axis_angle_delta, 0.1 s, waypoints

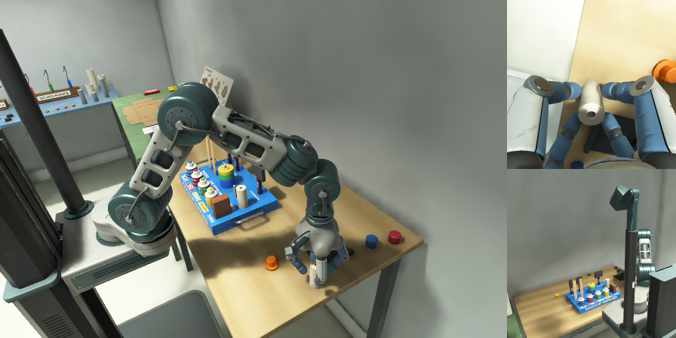R 458 -385 63, 0 0 -100, 49 87 0, 44, tips 0 -32 157, 31 0 157, 0 31 158, -32 0 157. Base. Camera 132 -776 676, 35 77 -53, 88 -46 -8

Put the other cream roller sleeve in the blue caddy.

position: 0.0 0.0 0.1; rotation: -0.13 -0.69 0.72 0.8; gripper: 3.1; thumb: 0.0 0.9 0.0; index: -0.8 0.0 0.0; middle: 0.0 -0.9 0.0; ring: 0.9 0.0 0.0
base: 0.0 0.0 0.0
